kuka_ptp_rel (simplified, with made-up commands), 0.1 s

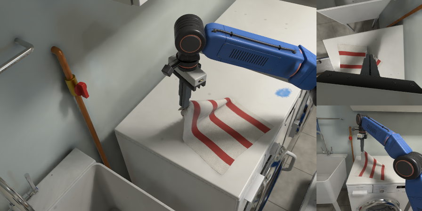R joints -36 28 39 0 108 -36, 898 378 189, 8 5 -100, 94 -33 6, 2. Camera 494 956 939, 46 -51 -73, -81 -58 -10

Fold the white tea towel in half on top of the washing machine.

PTP_REL {A1 -1.44, A2 -2.15, A3 4.96, A4 0.26, A5 -2.43, A6 -2.03}
GRIP(2.0)
